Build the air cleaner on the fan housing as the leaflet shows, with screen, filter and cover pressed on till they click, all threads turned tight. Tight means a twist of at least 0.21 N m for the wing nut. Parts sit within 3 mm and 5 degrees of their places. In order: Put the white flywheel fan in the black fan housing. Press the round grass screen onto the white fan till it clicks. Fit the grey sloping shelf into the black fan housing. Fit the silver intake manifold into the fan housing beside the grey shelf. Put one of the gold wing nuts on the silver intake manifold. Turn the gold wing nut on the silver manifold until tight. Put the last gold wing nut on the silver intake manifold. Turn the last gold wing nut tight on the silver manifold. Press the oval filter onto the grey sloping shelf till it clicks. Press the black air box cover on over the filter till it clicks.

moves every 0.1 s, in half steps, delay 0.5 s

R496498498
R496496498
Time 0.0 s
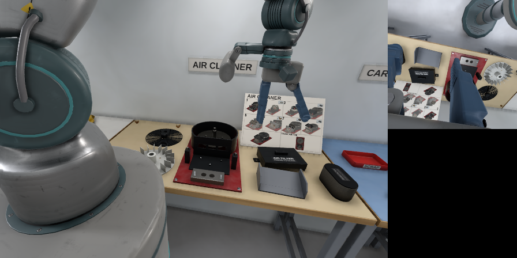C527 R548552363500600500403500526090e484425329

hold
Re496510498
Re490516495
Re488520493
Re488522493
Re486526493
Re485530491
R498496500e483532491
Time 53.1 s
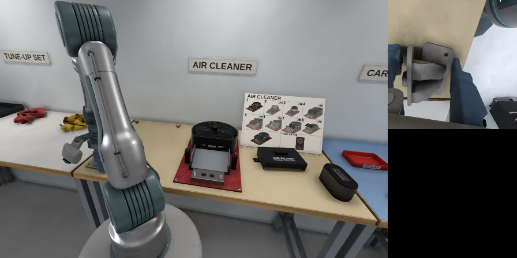C527 R400635407497599488475488404090e439499364

R502498498500500500460
hold
R502498498500500500460
R502498498500500500490
R502498498500500500490
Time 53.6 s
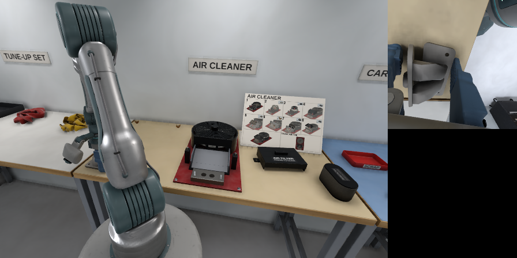C527 R400635408497599488475488404090e439499365

R502498498500500500490
R502496498
R502486498
R502474498
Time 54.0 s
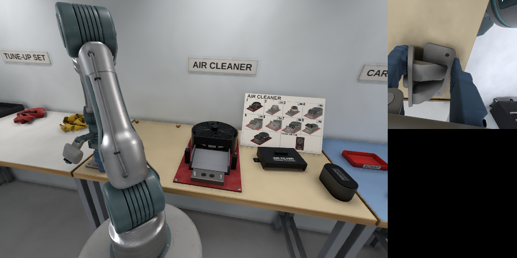C527 R400635408497599489475488404079e439499365

R500454500502500502500
R500440500
R502444500
R502460500
R502480500
hold
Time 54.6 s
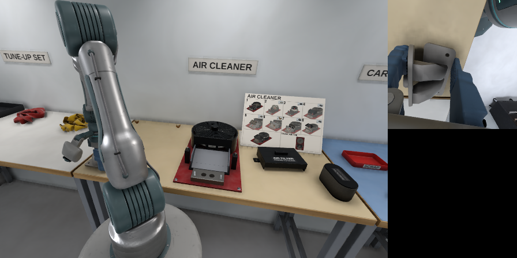C527 R400631407497599488475488404079e441498362

hold
hold
R500478500
R506460498
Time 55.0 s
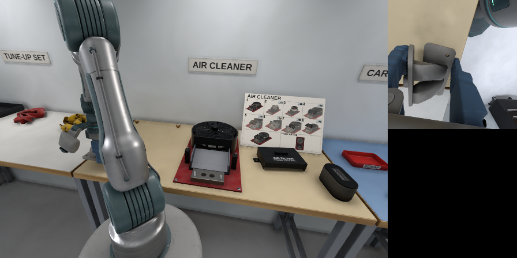C527 R401622408497599488475488404079e444496357

R530448494
R561450490
R589466485502498500500
R607484482502498500500
R613496481
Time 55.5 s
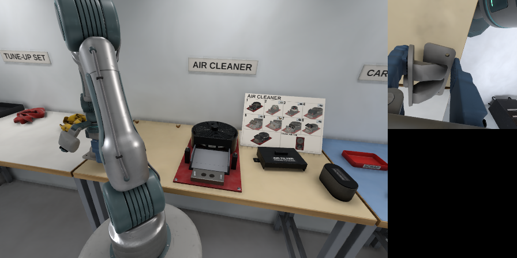C527 R400620408497599488475488404079e446495355

R613498481500498498500
R613498481
R613496481502498498500
R613496481
